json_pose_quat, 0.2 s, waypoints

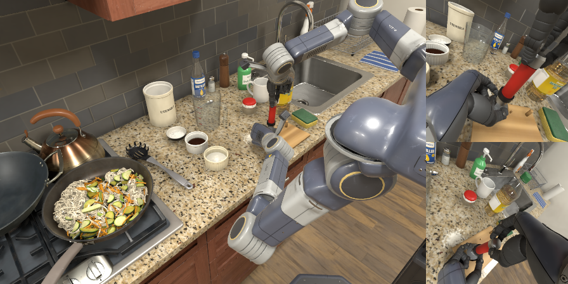R 504 -96 200, 0 0 -100, 50 -86 0, 16, tips 15 31 124, 25 61 125, 5 63 125, -10 43 56, -22 42 51. L 504 -93 79, 23 -84 -49, -97 -26 -1, 16, tips 18 -25 125, 16 -69 125, 6 -43 73, -10 -40 65, -22 -39 59. Base. Camera -38 622 759, 60 -48 -64, -66 -75 -4
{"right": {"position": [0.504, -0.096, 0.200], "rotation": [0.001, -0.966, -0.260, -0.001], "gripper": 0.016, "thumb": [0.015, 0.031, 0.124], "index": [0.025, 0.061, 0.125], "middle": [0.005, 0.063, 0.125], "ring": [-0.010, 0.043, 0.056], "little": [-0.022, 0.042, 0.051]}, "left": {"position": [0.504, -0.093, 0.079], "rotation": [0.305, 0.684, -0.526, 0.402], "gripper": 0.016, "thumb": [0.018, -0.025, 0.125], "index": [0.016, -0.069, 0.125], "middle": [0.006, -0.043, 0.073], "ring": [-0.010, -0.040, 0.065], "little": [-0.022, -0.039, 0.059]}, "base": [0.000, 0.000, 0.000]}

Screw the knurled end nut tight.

{"right": {"position": [0.505, -0.097, 0.201], "rotation": [0.001, -0.913, -0.407, -0.001], "gripper": 0.018, "thumb": [0.014, 0.029, 0.124], "index": [0.025, 0.062, 0.125], "middle": [0.005, 0.065, 0.125], "ring": [-0.010, 0.042, 0.056], "little": [-0.021, 0.042, 0.051]}, "left": {"position": [0.505, -0.092, 0.075], "rotation": [0.304, 0.687, -0.526, 0.398], "thumb": [0.015, -0.025, 0.124], "index": [0.015, -0.070, 0.125], "middle": [0.006, -0.043, 0.072], "ring": [-0.010, -0.040, 0.064], "little": [-0.021, -0.039, 0.059]}}
